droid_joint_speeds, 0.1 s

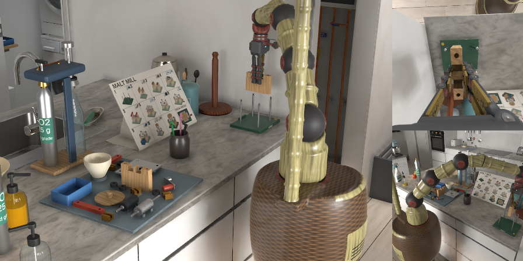R joints 47 40 10 55 1 75 -50, 547 -552 218, 0 2 -100, -4 100 2, 21. Torso joints 254. Base. Camera -794 1714 990, 56 -75 -36, -80 -60 0

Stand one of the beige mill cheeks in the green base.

[0.08, 0.36, -0.16, -0.42, 0.00, 0.22, -0.08, 0.90, 0.000, 0.000, 0.000, 0.00]
